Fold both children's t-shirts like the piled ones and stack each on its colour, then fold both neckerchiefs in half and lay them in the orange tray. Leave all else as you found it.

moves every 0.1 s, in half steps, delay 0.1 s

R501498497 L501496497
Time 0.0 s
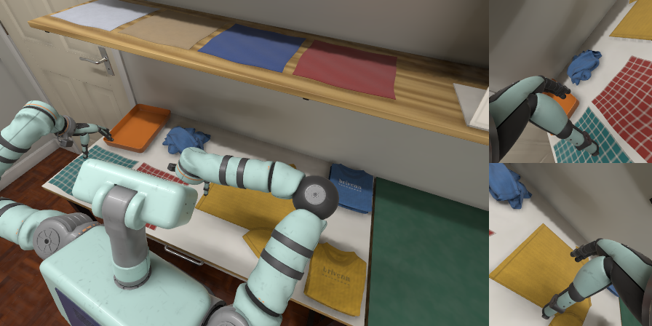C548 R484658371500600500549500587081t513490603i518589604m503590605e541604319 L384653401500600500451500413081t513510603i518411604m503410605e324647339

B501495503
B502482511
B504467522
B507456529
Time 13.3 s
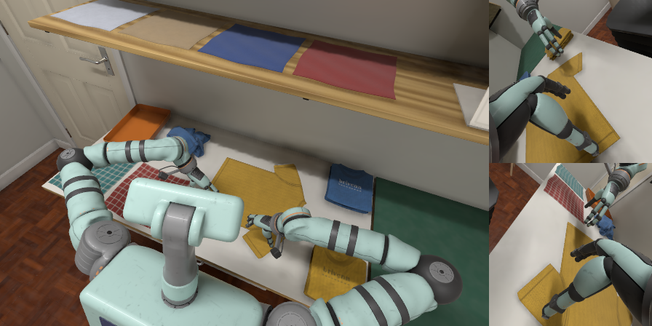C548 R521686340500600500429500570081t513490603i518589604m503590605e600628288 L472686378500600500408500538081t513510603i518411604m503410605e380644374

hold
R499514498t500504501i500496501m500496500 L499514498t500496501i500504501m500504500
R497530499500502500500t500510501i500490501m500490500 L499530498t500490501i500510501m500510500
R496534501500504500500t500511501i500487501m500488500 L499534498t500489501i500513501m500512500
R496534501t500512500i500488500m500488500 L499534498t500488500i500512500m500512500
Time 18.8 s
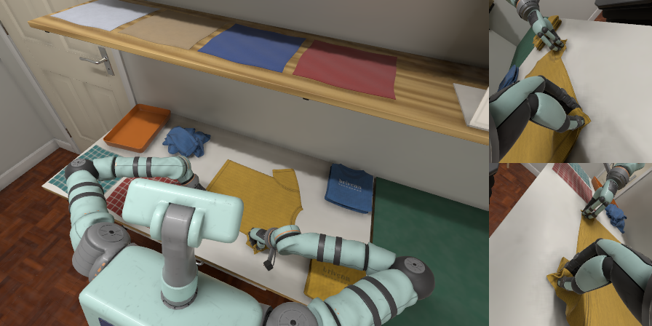C548 R520708341500600500431500573004t513529605i518544606m503549606e601645295 L472708378500600500408500538007t512473605i518454606m503451606e380656374

Rt501516494i499489495m500494497 Lt501493499i500507498
Rt504530485i498480490m501488495
Rt506540475i496472483m501484492 Lt502485495i499511496m500506498
R501502497 Lt504471485i497521489m500511495
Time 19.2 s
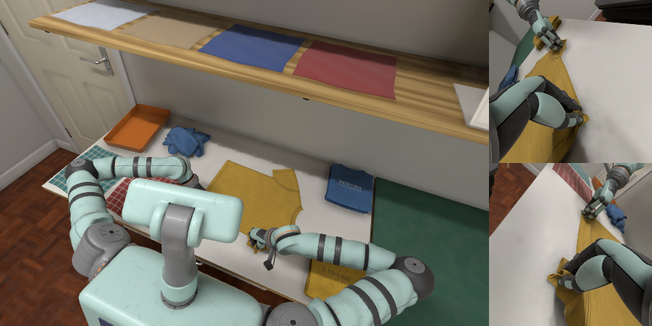C548 R520708341500600500431500573001t513531605i518543606m504547605e601645295 L471708378500600500408500538003t512470605i519457606m503450605e380656374

Lt506461475i495528483m501515493
Li495528483m501514493
Lt509464477
hold
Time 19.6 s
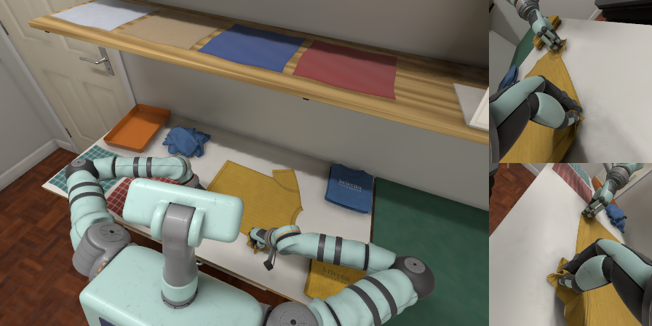C548 R520708341500600500431500573001t513532605i518543606m504546605e601645295 L471708378500600500408500538000t510466603i519458605m506453605e380656374

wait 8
R499498498 L500500500
R500482500498496501500 L498492501497500502500
R504466502495492503500 L498482501492500503500
R504456507493490504500 L502476503492500503500
R504456509495490503500 L502476503493502504500
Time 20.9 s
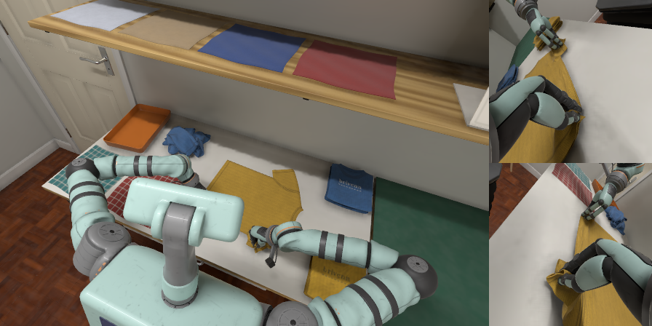C548 R520705342499600498429500570001t513532605i518543606m504546605e601641294 L471707379499600497408501538000t510465603i519458605m506453605e381655374

R506460513496492505500 L502480506493502504500
R508462516494492506500t505539475 L504482509492500503500
R509462521493490504500 L504482509492500503500
R511464524495490503500 L504482509492500503500
